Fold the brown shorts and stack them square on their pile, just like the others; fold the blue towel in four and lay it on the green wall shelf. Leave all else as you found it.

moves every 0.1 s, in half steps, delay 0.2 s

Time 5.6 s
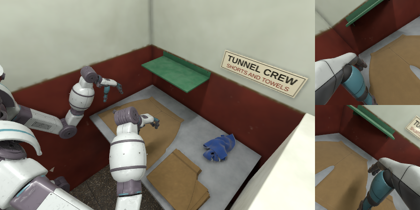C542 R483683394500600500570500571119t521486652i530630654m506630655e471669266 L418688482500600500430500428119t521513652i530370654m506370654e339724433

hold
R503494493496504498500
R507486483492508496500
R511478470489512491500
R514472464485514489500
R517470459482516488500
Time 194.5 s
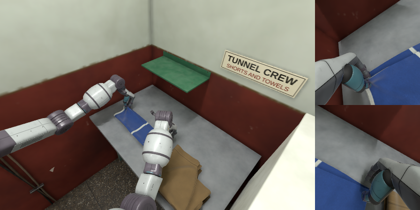C542 R514723415474596487576529558038t522529653i530587654m506587654e482687297 L438723491476594476434466433000t520452653i531437655m505438655e356680407

R515500514
R515502514
R518498515503500498500
R516498516
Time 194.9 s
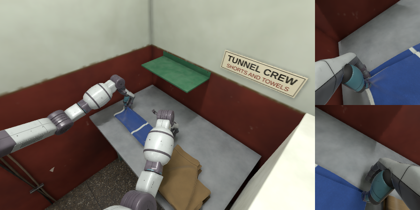C542 R517722418476596488577527559038t522529653i530587654m506587654e481685299 L438723491476594476434466433000t520452653i531437655m505438655e356680407

R515498511502500496500
R512482511504500495500
R511466509505500494500
R511456509507500493500
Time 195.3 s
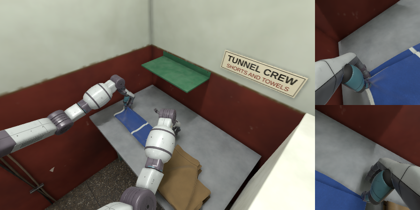C542 R521722421477597489577525559038t522529653i530587654m506587654e481682302 L438723491476594476434466433000t520452653i531437655m505438655e356680407

R511454509506500491500
R511456509506500491500
R510460510505500494500
R506476505
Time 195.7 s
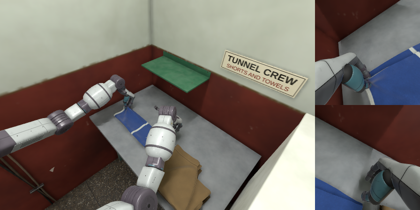C542 R524714423482598493578518560038t522529653i530587654m506587654e483680302 L438723491476594476434466433000t520452653i531437655m505438655e356680407

R501490502502500499500
R500500500
hold
hold
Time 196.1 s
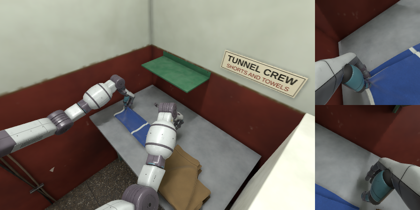C542 R525709424485599496579514560038t522529653i530587654m506587654e484679302 L438723491476594476434466433000t520452653i531437655m505438655e356680407

hold
L506504505t504477491i498514494m501508495
L511506512t502493497i499498499m501494499
L514504512t501512500i499484501m501485500
L509500509t501520501i499478500m501481500
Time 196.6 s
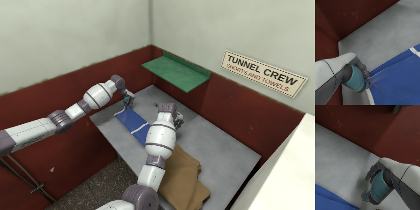C542 R525708424486599496579514560038t522529653i530587654m506587654e484679302 L439723491476594476434466433000t520452653i531436655m505437655e356679407

L506500505t502522501i499479499m501484499
L505498507t501512500i500488499m500488499
L507498507t500503500i500496500
L507500507i500501501
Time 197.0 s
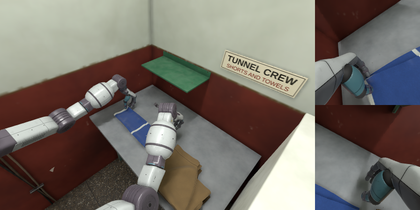C542 R525709424485599496579514560038t522529653i530587654m506587654e484679302 L441724493476594476434466433034t521470654i530414654m506418654e359677408

R500500500 L507500507
L505500507i500501500
L505498507
L507498507
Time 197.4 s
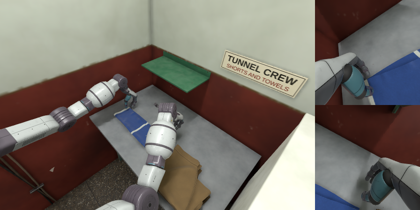C542 R525709424485599496579514560038t522529653i530587654m506587654e484679302 L442723495476594476434466433038t521471654i530413655m506413654e362674408

L511498509502500499500
L512498511505500497500
L514498512505500494500
L512496514505500494500
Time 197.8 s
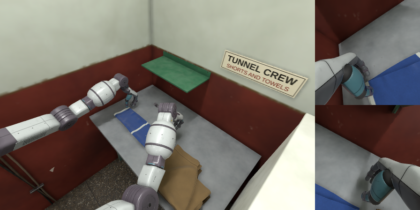C542 R525708424486599496579514560038t522529653i530587654m506587654e483679302 L444723497476594476434467433038t521471654i530413655m506413654e364672409

L512496514504500495500
L512496514505500497500
L515496514507500495500
L515496514507500495500
